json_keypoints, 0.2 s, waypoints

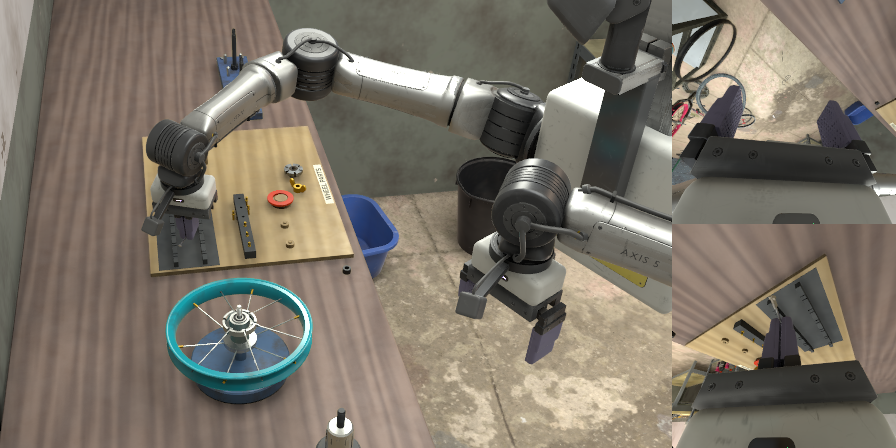R 561 -473 942, -11 -9 -99, 64 -77 0, 0. L 500 136 1140, 0 0 -100, 0 -100 0, 94. Base. Camera 1157 561 1830, -54 -60 -60, -77 64 5
{"right": {"points": [575.1, -461.7, 1060.9, 555.0, -465.1, 942.2, 568.0, -480.7, 942.2]}, "left": {"points": [499.8, 136.0, 1259.9, 499.8, 79.0, 1139.9, 499.8, 193.0, 1139.9]}, "base": [0.0, 0.0, 0.000]}

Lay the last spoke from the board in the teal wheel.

{"right": {"points": [590.7, -421.4, 1071.1, 575.4, -425.7, 951.8, 592.8, -436.2, 951.6]}, "left": {"points": [499.7, 135.9, 1259.8, 499.8, 78.8, 1139.8, 499.7, 192.8, 1139.7]}}
